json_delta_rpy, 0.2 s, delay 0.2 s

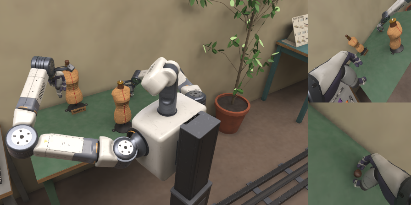R 751 -394 804, 0 0 -100, 97 -26 0, 39, tips 15 19 124, 23 74 125, 6 74 125, -10 40 66, -22 39 59. L 540 200 1203, 0 0 -100, -77 64 0, 41, tips 15 -19 124, 24 -75 126, 7 -75 125, -10 -41 66, -21 -39 60. Base. Camera -481 627 1889, 56 -58 -59, -71 -70 1

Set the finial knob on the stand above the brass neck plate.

{"right": {"grip": 0.17, "thumb": {"thumb_x": -0.2, "thumb_y": 12.8, "thumb_z": 0.2}, "index": {"index_x": 0.6, "index_y": -11.2, "index_z": -0.1}, "middle": {"middle_x": 0.0, "middle_y": -11.6, "middle_z": -0.1}}}
